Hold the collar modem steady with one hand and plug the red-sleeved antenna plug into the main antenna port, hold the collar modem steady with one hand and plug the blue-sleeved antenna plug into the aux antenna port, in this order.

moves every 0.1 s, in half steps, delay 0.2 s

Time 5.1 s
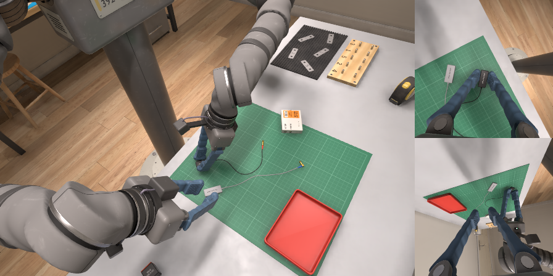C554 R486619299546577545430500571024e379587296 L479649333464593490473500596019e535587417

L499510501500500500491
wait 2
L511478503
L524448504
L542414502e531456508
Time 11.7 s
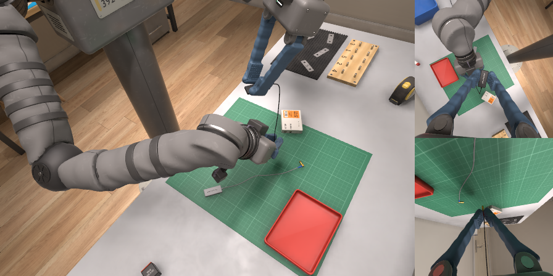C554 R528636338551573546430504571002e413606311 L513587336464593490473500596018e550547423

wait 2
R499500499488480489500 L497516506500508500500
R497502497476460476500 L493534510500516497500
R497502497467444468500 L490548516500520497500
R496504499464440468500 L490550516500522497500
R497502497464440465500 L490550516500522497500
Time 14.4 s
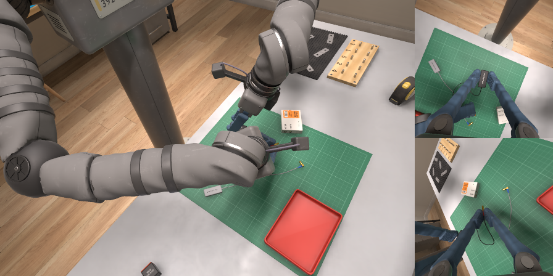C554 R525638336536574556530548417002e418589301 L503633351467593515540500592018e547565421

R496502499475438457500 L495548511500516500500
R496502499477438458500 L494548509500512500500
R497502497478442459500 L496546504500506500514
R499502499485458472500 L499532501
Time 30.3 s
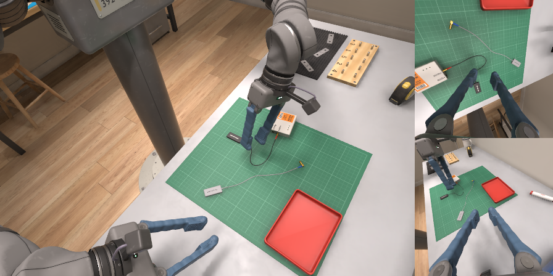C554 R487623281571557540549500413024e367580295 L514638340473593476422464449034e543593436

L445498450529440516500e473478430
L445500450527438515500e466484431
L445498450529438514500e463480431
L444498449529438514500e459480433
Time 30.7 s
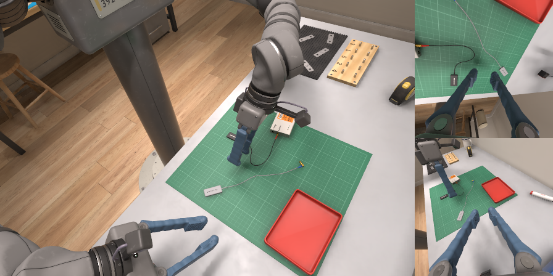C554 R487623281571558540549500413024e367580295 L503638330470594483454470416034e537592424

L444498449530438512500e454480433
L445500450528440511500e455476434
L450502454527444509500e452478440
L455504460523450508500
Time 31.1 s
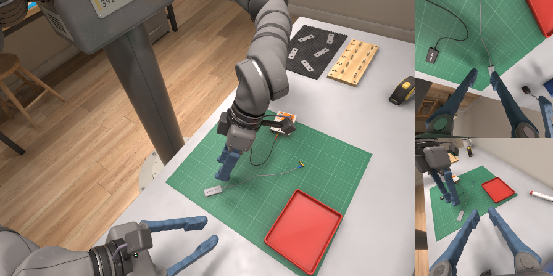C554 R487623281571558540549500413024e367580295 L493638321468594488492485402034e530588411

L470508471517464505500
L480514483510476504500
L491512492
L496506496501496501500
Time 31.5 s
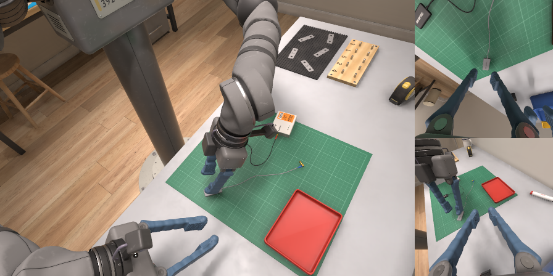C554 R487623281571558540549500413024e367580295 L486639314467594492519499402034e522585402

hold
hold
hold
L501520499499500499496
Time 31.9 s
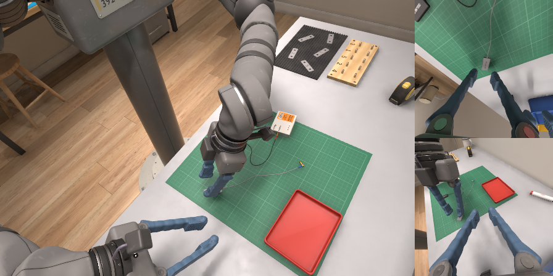C554 R487623281571557540549500413024e367580295 L485640313466594492523500403034e520586401

L501540496e497506500
L501554496e494510500
L501550499
L500532500
L500516500
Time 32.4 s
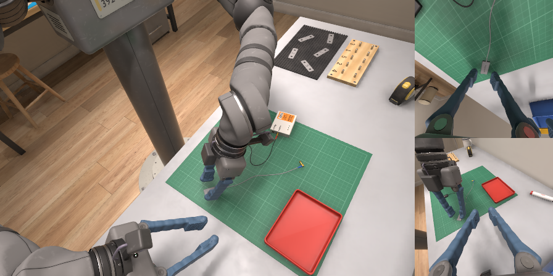C554 R487623281571558540549500413024e367580295 L485645313467594492523500403033e519586401

hold
L500506500500500500490
L500506500500500500490
L499506499500500500479
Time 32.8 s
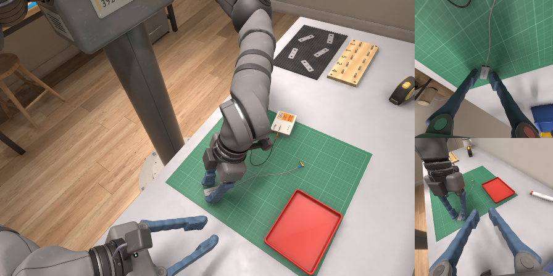C554 R487623281571558540549500413024e367580295 L485649313467594492523500403030e518587401

hold
L500504500
hold
hold
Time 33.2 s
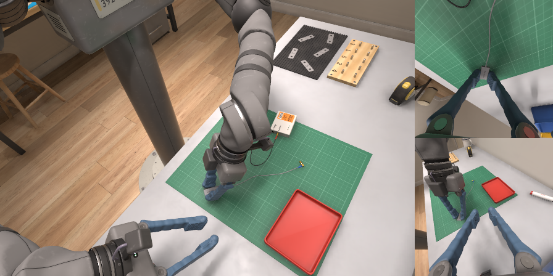C554 R487623281571557540549500413024e367580295 L485649313467594492523500403018e518587401

hold
hold
hold
L513474507500504500500
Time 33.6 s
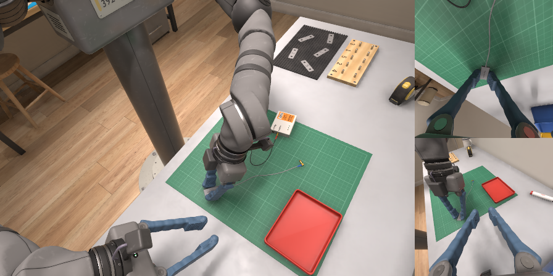C554 R487623281571557540549500413024e367580295 L485649313467594492523500403018e518587401

L527444515500508500500
L546414528500512500500
L557404536501516501500
L567400543501520501500
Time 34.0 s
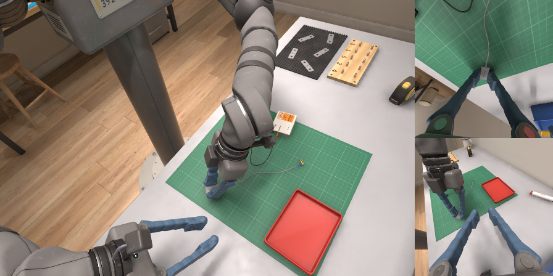C554 R487623281571557540549500413024e367580295 L487645314467594493521500402018e521586401

L573400545501522501500
L574400547501522501500
L577402547501522501500
L579404548503522500500
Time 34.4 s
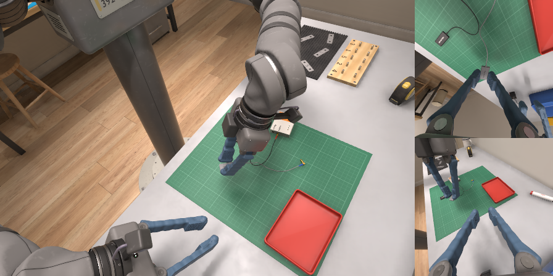C554 R487623281571557540549500413024e367580295 L498628321466594496510499401018e532575406

L579408548501522499500
L571412544501522499500e534432525
L563418539501518501500
L543428528501514501500
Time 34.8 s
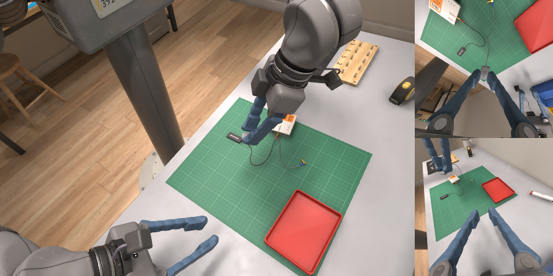C554 R487623281571557540549500413024e367580295 L512611329466594501497500400018e541562411

L524436518501510501500
L506450514501514499500
R506502506500498500500 L496460516501522499500
R526510536500486500500 L490472519500532500500
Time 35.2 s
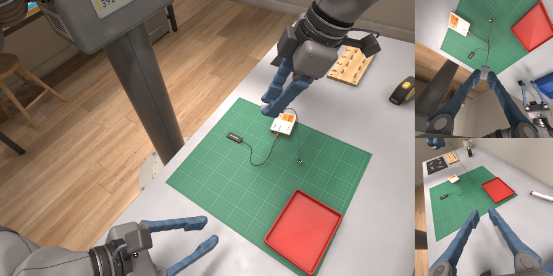C554 R487623281571557540549500413024e367580295 L521598334466594504488500401018e544552414

R551520571499474501500 L489482523500538500500
R570526595499464501500 L488488524500544500500
R574526602499462501500 L488488527500546500500
R572526603500460500500 L488488527500546500500
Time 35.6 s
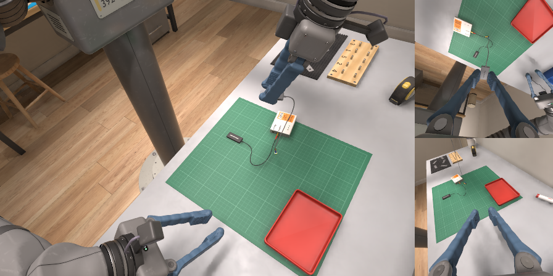C554 R491624286568558545555500416024e372582295 L520592338468594510471500404018e544546413

R572528603500460500500 L489488526501546501500
R574528605500460500500 L492490526501544501500
R570526598501462499500 L492490523500542500500
R548516568500474500500 L495492517500530500500
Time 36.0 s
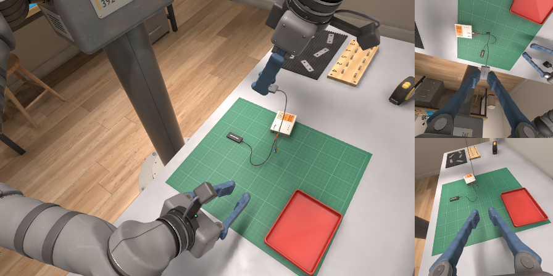C554 R504629304556558560573500432024e390586295 L518590342472594518446500416018e543540413

R525508535
hold
R500500500500500500500
hold
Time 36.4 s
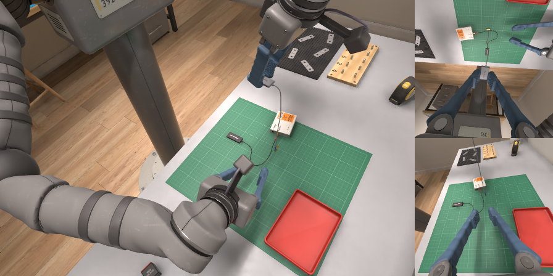C554 R513632318544558569584500446024e405588297 L517589345476594524430500428018e542536412

R499500499
hold
hold
hold
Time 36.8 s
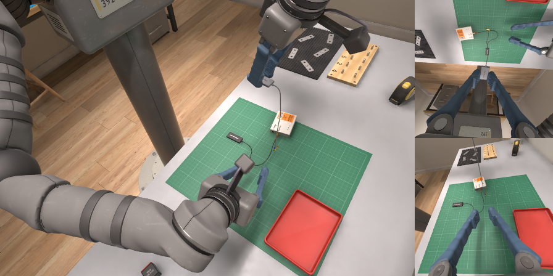C554 R513632318544558569584500446024e405588297 L517589345476594524430500429018e542536412

hold
hold
hold
hold
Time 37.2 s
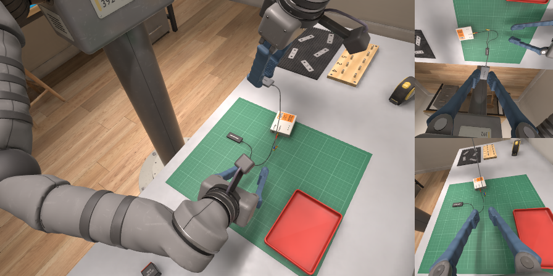C554 R513632318544558569584500446024e405588297 L517589345476594524430500429018e542536412

hold
hold
hold
hold
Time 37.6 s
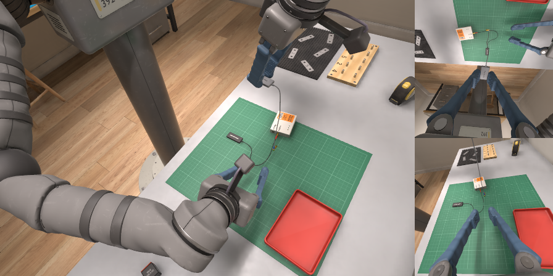C554 R513633318544558569584500446024e405588297 L517589345476594524430500429018e542536412

R522506529496506499496
R543512559491512494500e502532518
R555516578490514493500
R554514574491512494500
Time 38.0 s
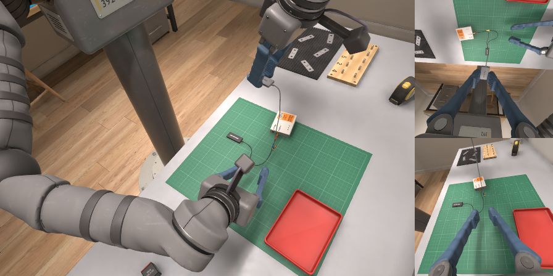C554 R514633318545558568584500445024e405588297 L517589345476594524430500429018e542536412

R545512560494508497500
R539510549
R529510536
R522508527
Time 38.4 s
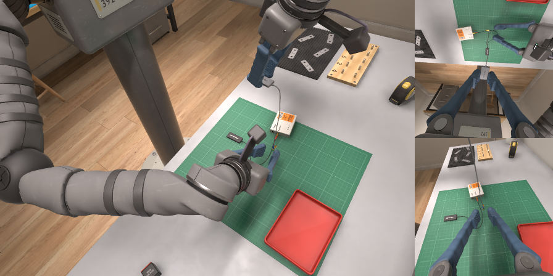C554 R524635331551560562580494440020e407594301 L517589345476594524430500429018e542536412

R513506515
hold
hold
hold
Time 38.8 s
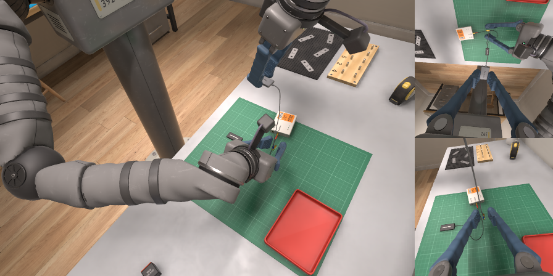C554 R528637337551560561579494439020e411595303 L517589345476594524430500429018e542536412

hold
hold
hold
R500500500500500500480
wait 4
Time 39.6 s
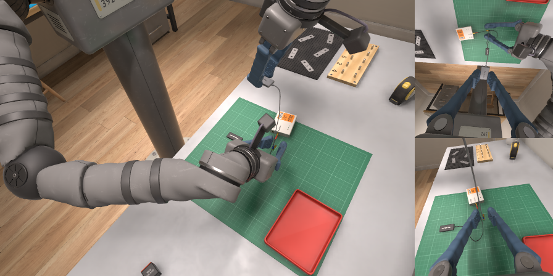C554 R528637337551560561579494439020e411596303 L517589345476594524430500429018e542536412

hold
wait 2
R493504510490490479500 L492538520500506500500
R486508520478482459500 L482574541499512499500e526558528
R479512530469476445500 L476602557500516500500e532580539
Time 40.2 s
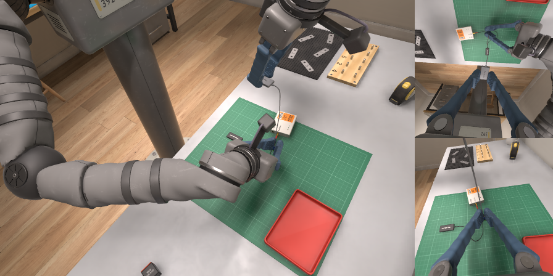C554 R528637337551560561579494439002e411596303 L517589345476594524430500429018e542536412

R479512530466474443500 L476606560500518500500
R479512533465474441500 L474608561500518500500
R481510529467476445500 L474608561500518500500
R485508521477484461500 L474608561500518500500
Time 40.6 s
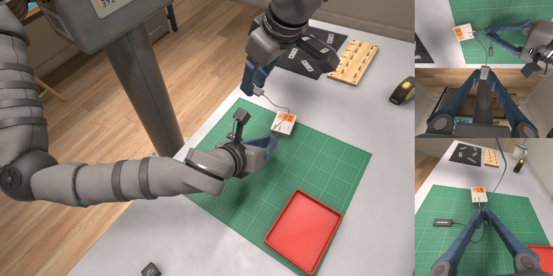C554 R525639341560555559580463453002e403601304 L513603353478594526424500435018e547547418

L476608560501518501500
L476608560501518501500
L474608558500516500500
L477600553500514500500e499566533
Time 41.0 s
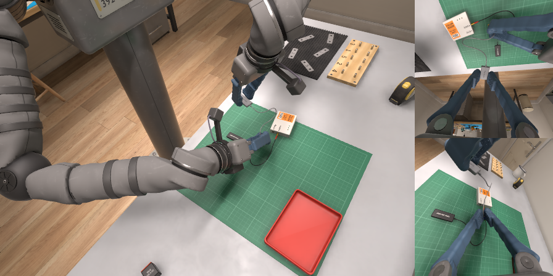C554 R523640345567548557571437469002e396605307 L509623364481594528417500444018e550559424

L481590543500512500500
L489574528
L493560516500506500514
L499538507
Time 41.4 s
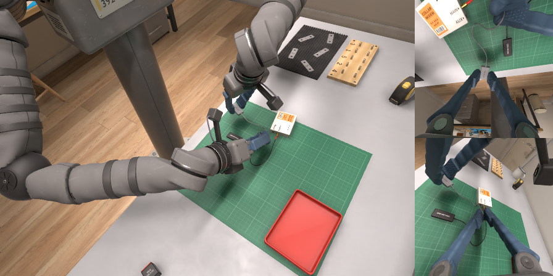C554 R523640345567547558571437470002e396606307 L505641374484594530413500452018e550570429

L499518501
hold
hold
hold
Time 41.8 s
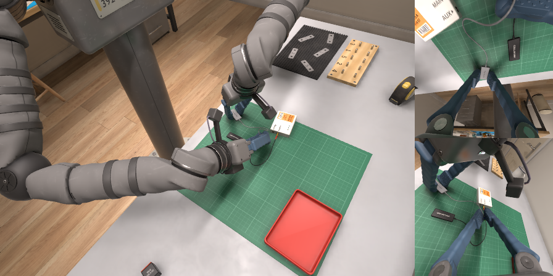C554 R523640345567547558571437470002e396606307 L504649376484594531411500454018e549575430

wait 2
L500496500
L500466500
L503432500497502500500
L513420496493508502500
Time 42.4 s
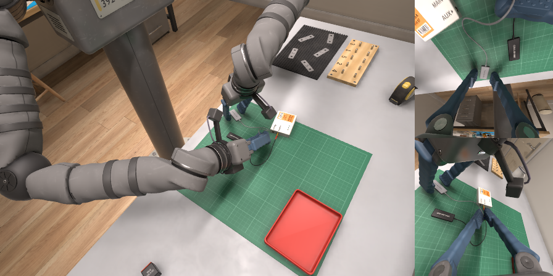C554 R523640345567547558571437469002e396606307 L504648376484594531411500454032e549575431

L525434491486518503540
L544462484475532506500
L559484479466542506500
L570498473459550508500
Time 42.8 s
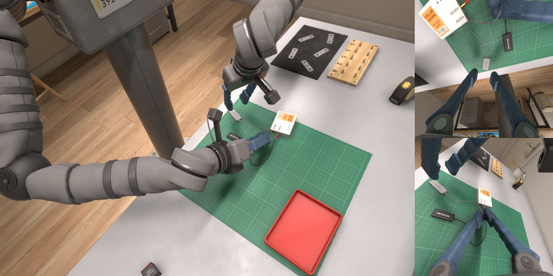C554 R523640345567547558571437469002e396606307 L507636375485595526408497460032e552568432

L573504473458552506500
L574506472458554504500
L574506472456554499500
L574506472456554497500
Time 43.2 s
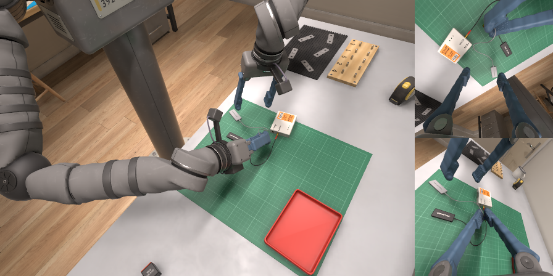C554 R523640345567547558571437469002e396606307 L519635370486599507401486491072e556565442

L573506473457554492500
L567508476459550491500
L560508478464544491500
L545512485473530493500
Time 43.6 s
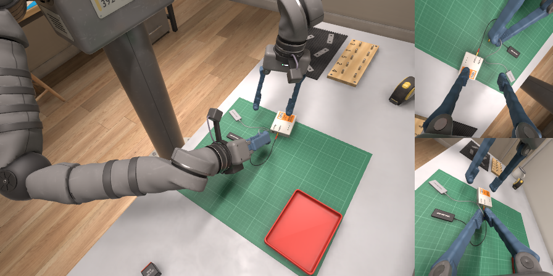C554 R523640345567547558571437469002e396606307 L531637365486598486404491527072e559566454

L528516491483520497500
L513514496
L506506497496504499500
hold
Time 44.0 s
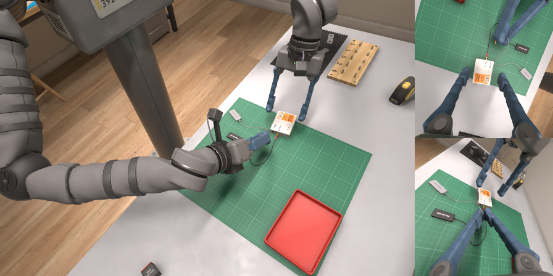C554 R523640345567547558571437469002e396606307 L538638363486596474410499544072e559568462

hold
L501522501500498500494
L501542504
L501554504
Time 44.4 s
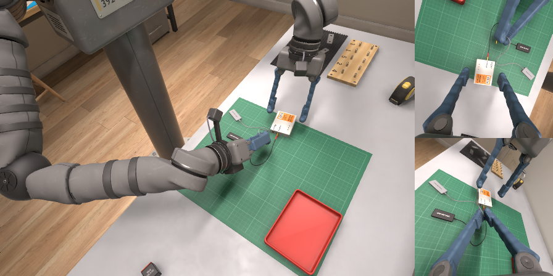C554 R523640345567547558571437469002e396605307 L539639362486595473411500546072e559569463

L503548503
L501534501
hold
hold
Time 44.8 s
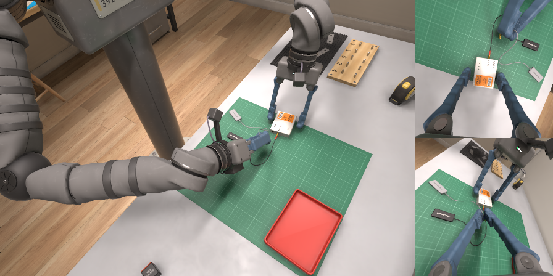C554 R523640345567547558571437469002e396605307 L540648363486595473411500545066e558572463

L500504500500500500490
L500504500500500500490
L500504500500500500460
L499504501500500500460
